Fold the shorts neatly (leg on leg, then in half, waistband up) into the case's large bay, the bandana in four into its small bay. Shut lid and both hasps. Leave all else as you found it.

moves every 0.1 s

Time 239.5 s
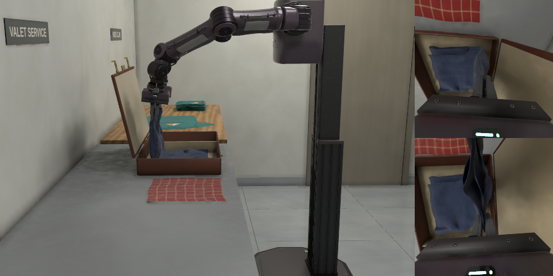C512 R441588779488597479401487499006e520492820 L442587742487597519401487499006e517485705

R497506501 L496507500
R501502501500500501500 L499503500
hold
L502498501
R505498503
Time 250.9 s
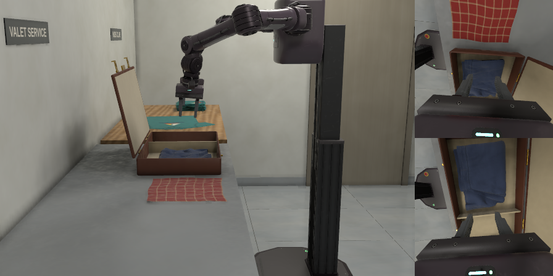C512 R479581800491599491400491499050e525486864 L479580727491599514400491499051e536486669

L501499501
hold
B501504500
B503512500
B505520501
B507528501
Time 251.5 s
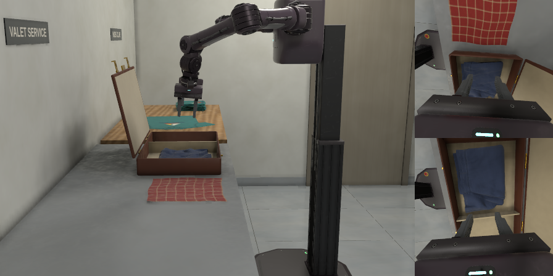C512 R478580795491599490400491499050e524486860 L478580722491599514400491499051e535486664

B509535501
B510542501
B511547501
B513551501
B514554502
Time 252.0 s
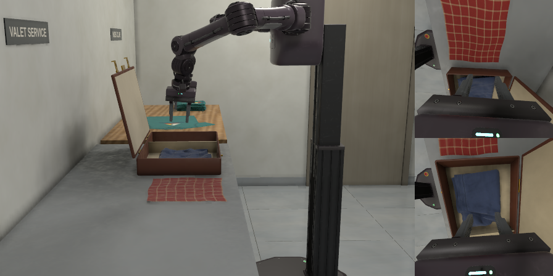C512 R471580768491599491400491499050e517487835 L471580695491599514400491498051e529486640

B514557502
B514558501
B514558501
B514558502
B514556502
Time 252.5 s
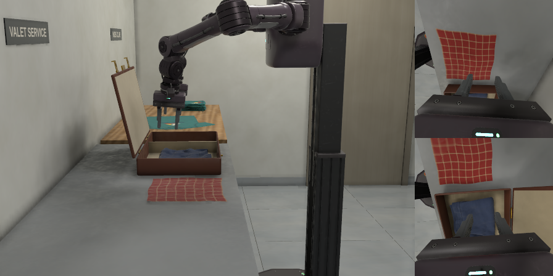C512 R462580735491599491400491498050e508486803 L463580662491599514400491498051e521486608

B513552501
B512547501
B511543501
B509537501
B507530501
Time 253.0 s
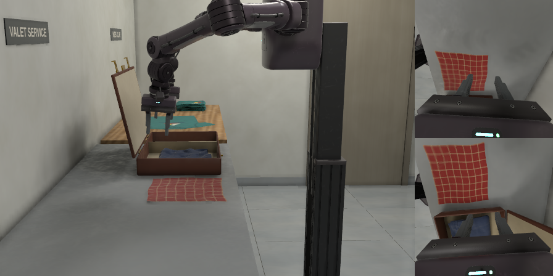C512 R456581710491599491400491498050e501486777 L457580637491599514400491497051e515486582

B505522501
R502499502500500500500 B504514500
B502506500
hold
hold
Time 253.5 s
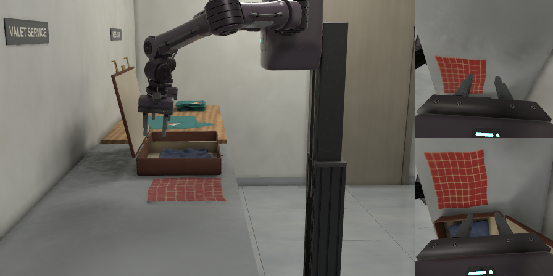C512 R454580705491599491400491498050e499486770 L456580632491599514400491497051e513486575

hold
hold
hold
hold
hold
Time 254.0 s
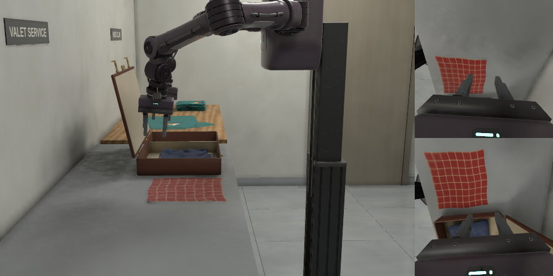C512 R454580705491599491400491497050e499486770 L456580632491599514400491497051e513486575

hold
hold
R501500501 L501500501
R501506501e499507497 L501506500e498507502
R502514500e499516498 L502514500e497516503
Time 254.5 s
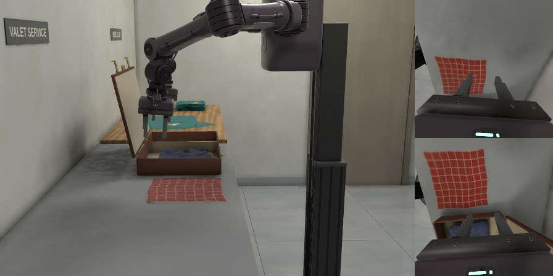C512 R454583705491599491400491498050e499487769 L456583632491599514400491497051e513487575

R502521500e499522498 L501521500e497522503
R501525501e499525497 L500524501e497524503
R500524501e499524497 L501524501e497523503
R501521501e499522497 L502521501e498522502
R502518501e499520498 L502518501e498520502
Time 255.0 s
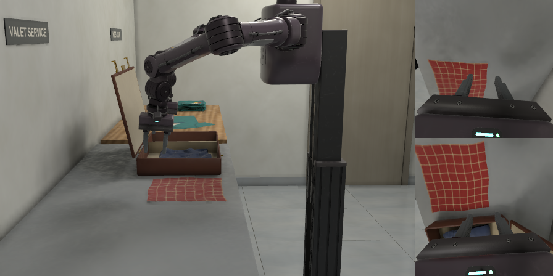C512 R454596705491599491400491498050e499500769 L455596632491599514400491497051e513499575

R502517501e499520498 L502516501e498520502
R501513501e499518499 L501512501e498518502
L501506500
hold
hold
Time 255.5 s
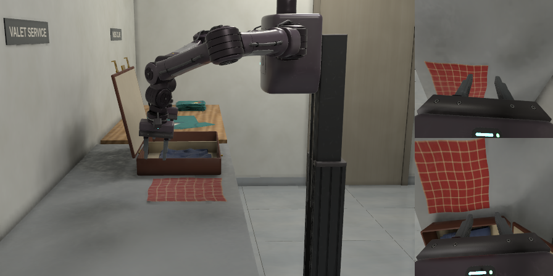C512 R454600705491599491400491498050e499506770 L456600632491599514400491497051e513506575

hold
hold
R500507501500500499490 L499506504499500499490
R498515502501500499500 L498514508498500498500
R495521503502500498500 L496521512497500498500
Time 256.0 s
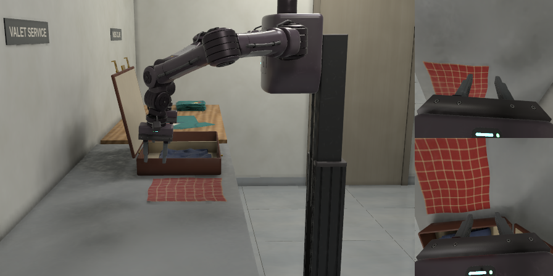C512 R453605705493599492400492497050e498508768 L455605634493599512400493497046e511507578

R494525504502500497500 L495525514497500498500
R494528504503500497500 L495528515496500497500
R494531503503500497500 L495530515495500497500
R494532503502500497500 L494531516496500497500
R494532504502500498500 L494532516496500497500
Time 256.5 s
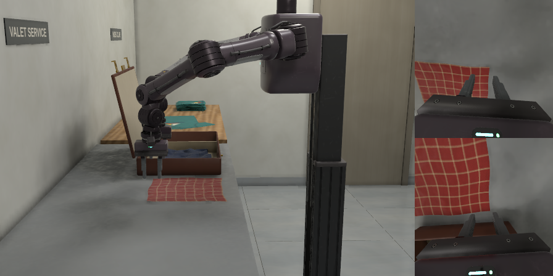C512 R449622707499600497400499497040e496516758 L451622642499600505400499498041e501515593

R495530504503500498500 L495530514496500497500
R496528502502500498500 L497528512497500498500
R497524501501501499500 L498524509498500499500
R499521501501501499500 L499521505
R500517501 L500517502499500500500
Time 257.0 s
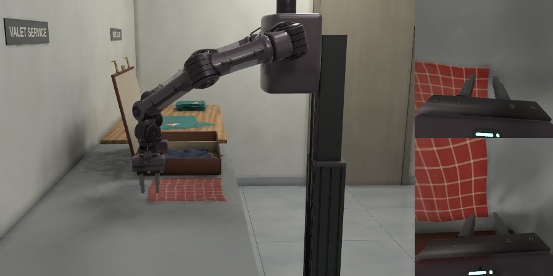C512 R447636708503600500400503498040e496526746 L449636647503600500400503498041e497525609

R501514500 L501514501
R502512501 L502512500
R502511501 L502511500
R502509500 L501509500
R502506500 L501506500
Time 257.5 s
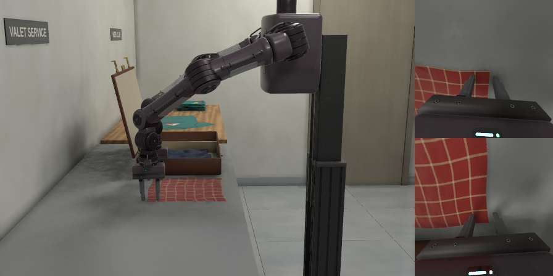C512 R447643708503600500400503498040e498531741 L448643647503600500400503498040e498530614

L502502500
hold
hold
R502501501500500500495 L502501500500500500494
hold
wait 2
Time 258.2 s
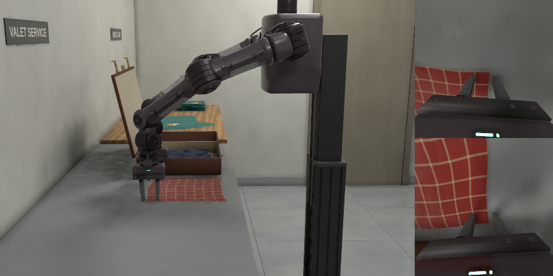C512 R447643708503600500400503498035e498531740 L448643647502600500400502498037e498530614

hold
hold
R501502501500500500495 L501501500500500500495
hold
hold
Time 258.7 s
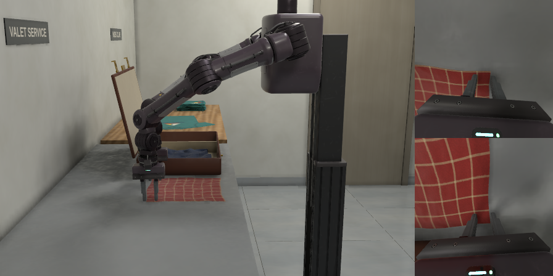C512 R447643708503600500400503498030e498531739 L448643648503600500400503498030e498530615

hold
R502502501500500501494 L502501499500500500494
hold
R501502501500500500500 L501501499
hold
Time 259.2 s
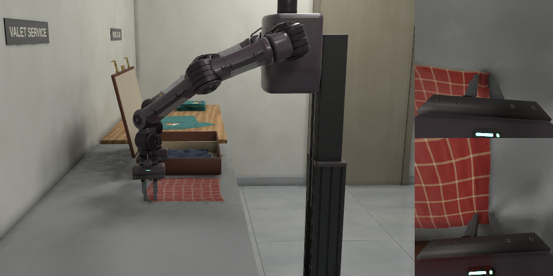C512 R446643708503600500400503498025e498531739 L448643647503600500400503498024e498530615

hold
hold
R502502501500500501495 L502501500500500500495
hold
R501502501500500500500
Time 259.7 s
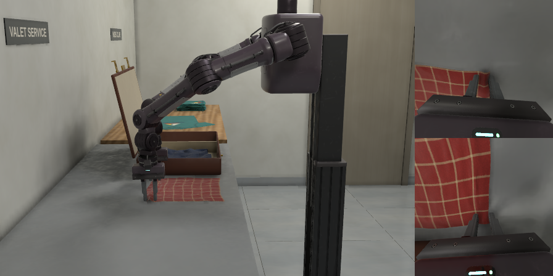C512 R446643708503600500400503498024e498531740 L448643647503600500400503498024e498530615

hold
L501501499
hold
R502502501500500501495 L502501500500500500495
L502501500
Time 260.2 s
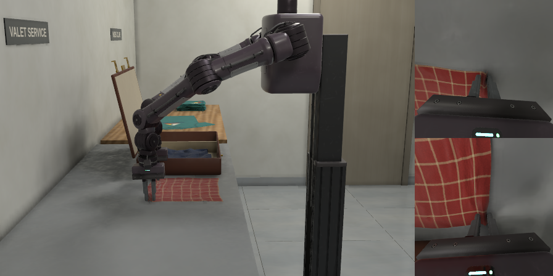C512 R446643708503600500400503498015e498531739 L448642647503600500400503498015e498530615

hold
hold
R502502501500500500492 L501501500500500500493
R501502501500500500492 L501501500500500500493
R501502502500500500495 L502501500500500500495
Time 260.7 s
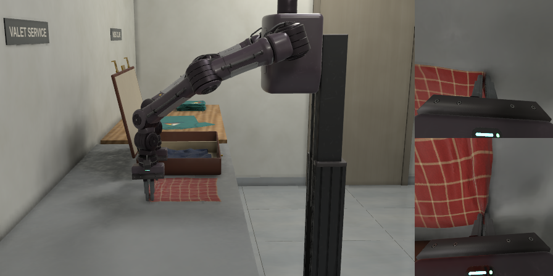C512 R446643708503600500400503498005e498532739 L448642647503600500400503498002e498530615

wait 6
L502501499
hold
hold
hold
hold
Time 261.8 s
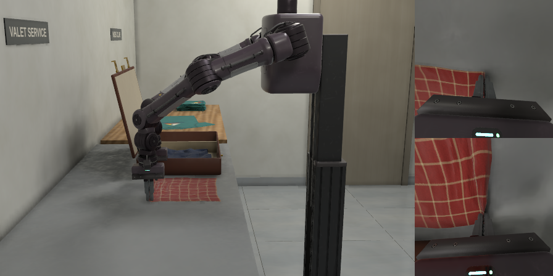C512 R446643708503600500400503498002e498531739 L448642647503600500400503498002e498530615

R504498502 L504497499e499496501
R507494502500500501500 L507493500500500501500
R510488502500500502500 L510488500500500502500
R513484501500500502500 L512484500500500502500
R514481501500500502500e497486518 L514482500500500502500
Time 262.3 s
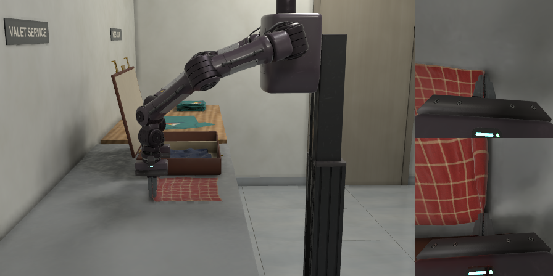C512 R449639708501600500400501498002e497528748 L451638647501600500400501498002e498526608

R514481501500500502500 L514482500500500502500
R514481501500500502500 L514482499500500502500
R514482501500500502500 L514482499500500502500
R514483502500500502500 L515484500499500502500
R515485502500500503500 L515485500499500503500
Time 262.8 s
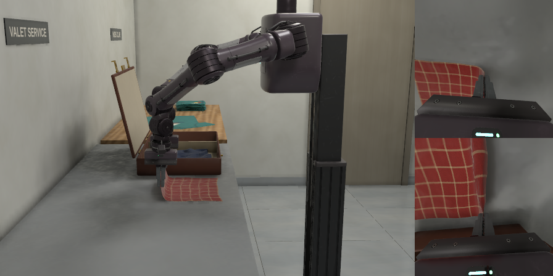C512 R457629708496600500400496498002e497521760 L459629647496600500400496498002e500520597

R515486502500500503500 L514486500500500503500
R515486501500500503500 L515487499500500503500
R515487501500500503500 L515486499500500503500
R515487501500500503500 L515486500499500503500
R515487501500500504500 L515487500499500504500
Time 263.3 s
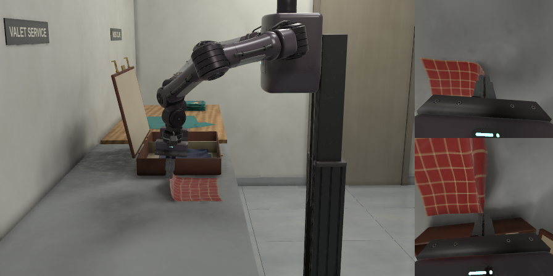C512 R464622709491600499400491498002e500517768 L466622647491600500400491498002e504517590

R516488502500500504500 L516488500500500504500e504494492
R516489502500500504500 L517489500500500504500e504493492
R516491501500500505500 L516491499499500505500
R516494501501500505500 L516494499499500505500
R516496501501500504500e501498503 L516496500500500504500
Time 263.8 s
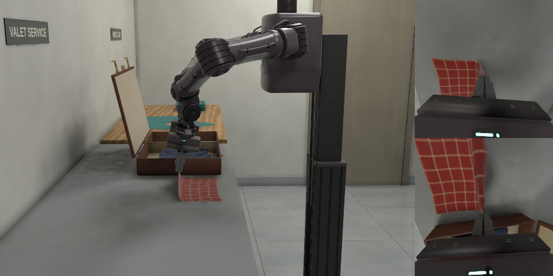C512 R473616709481598499402481498002e502515774 L475616648481598500402481498002e507514584

R515499501500500504500e501498502 L515499500500500504500
R515502501500500505500 L515502500499500505500
R515505501500500505500 L516505500499500505500
R515507501500500505500 L515507500500500505500
R515509502500500506500 L515509500500500506500
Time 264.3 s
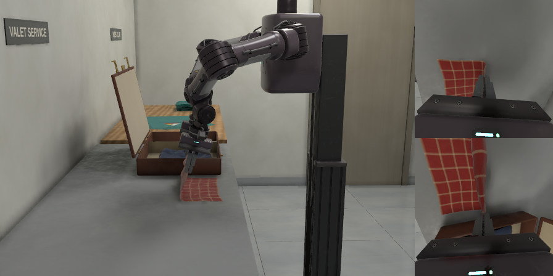C512 R481618709473596499404473498002e503516776 L483617648472596499404472498002e509516581

R515511501500500506500 L515510500500500506500
R515512501500500506500 L515511500499500506500
R514512501500500506500 L514512499499500506500
R513512501500500506500 L513512500500500506500e502507500
R513512501500500506500 L513512500500500505500e500505502
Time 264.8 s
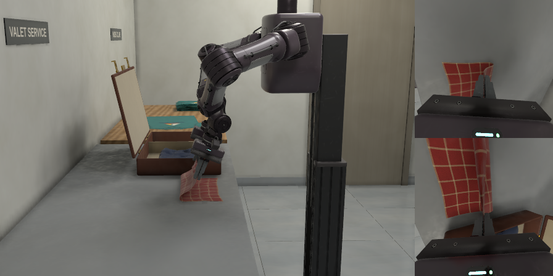C512 R488624709462592499408462498002e505521777 L490623648462592499408462498002e511521581

R513512501500500506500 L513512500499500506500
R513513501500500506500 L513513500499500507500
R512514501500500507500e499508491 L513514500500500507500
R512515500500500507500e496507488 L512515500500500507500
R512514500500500506500e496506486 L511515500500500506500
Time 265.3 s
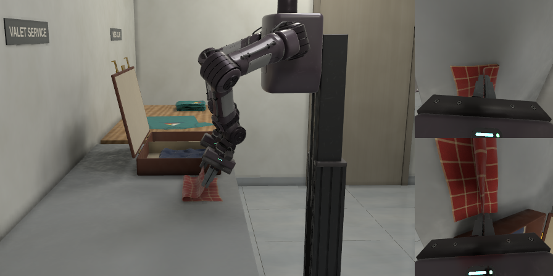C512 R495631709451587498413451498002e505526773 L497631648451587499413451498002e509525584

R511513501500500506500 L510513500499500506500
R508511501500500505500 L508511500499500505500
R506509501500500504500 L507509499500501504500
R504505501
hold
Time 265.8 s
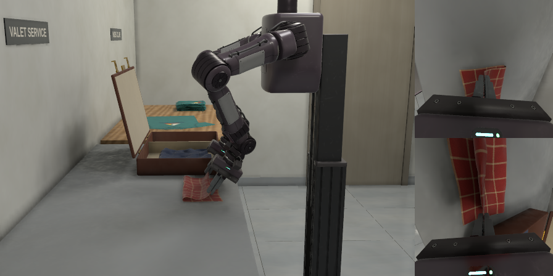C512 R499637709444583498417444498002e502528767 L501636648444583499417444498002e503525594

hold
hold
L501500500e507506492
Le512509485
Le515510482
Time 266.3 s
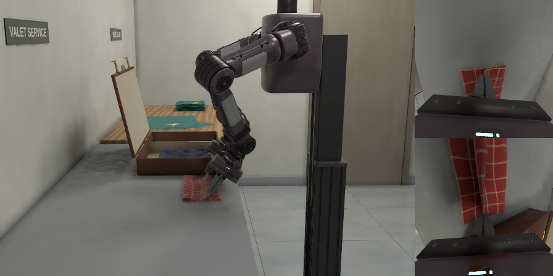C512 R499637709445583498417445498002e502528767 L501636648444583499417444498002e506527590

Le517511482
Le517511483
Le517511485
Le518512486
Le519513487
